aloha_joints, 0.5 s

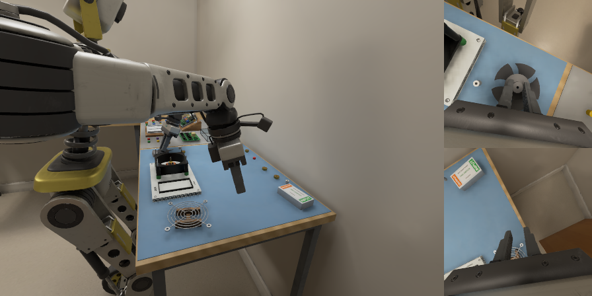R joints 103 86 -110 129 -109 75 60, 373 -352 153, 28 -7 -96, -24 -97 0, 25. L joints 86 62 -120 125 -87 70 -108, 233 226 39, -39 -9 -91, -23 97 0, 20. Torso joints 431. Base. Camera 190 -723 399, 32 88 -36, 94 -33 5
[1.496, 1.085, -2.088, 2.180, -1.522, 1.222, -1.887, 0.18, 1.792, 1.493, -1.916, 2.246, -1.895, 1.311, 1.043, 0.22, 0.431, 0.000, 0.000, 0.000]

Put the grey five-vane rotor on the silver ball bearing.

[1.547, 1.095, -2.047, 2.228, -1.467, 1.276, -1.841, 0.00, 1.792, 1.494, -1.916, 2.246, -1.895, 1.310, 1.043, 0.22, 0.431, 0.000, 0.000, 0.000]
